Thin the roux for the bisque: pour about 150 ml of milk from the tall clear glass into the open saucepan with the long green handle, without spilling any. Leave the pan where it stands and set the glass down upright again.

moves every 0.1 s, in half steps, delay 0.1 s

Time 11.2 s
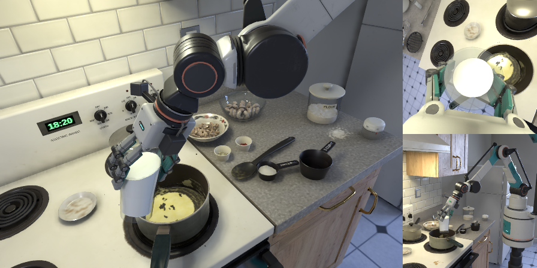C534 R464587349447585507571540558082e596470352

R505492507
hold
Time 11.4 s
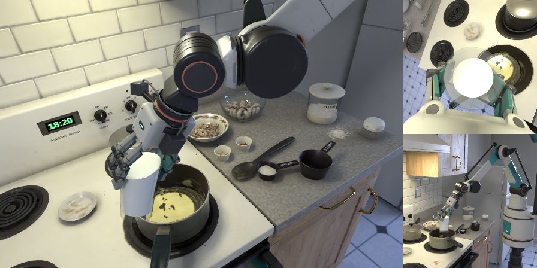C534 R464587349447585507571540558082e596470352

hold
hold
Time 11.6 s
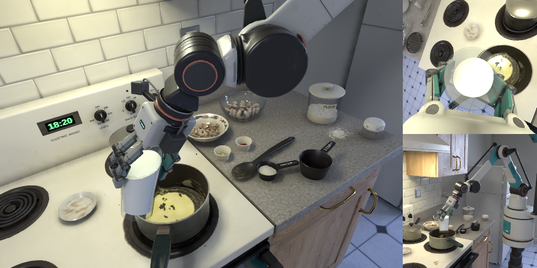C534 R464587350447585507571540558082e596470352

R503500499494500503500
R504506497487500507500
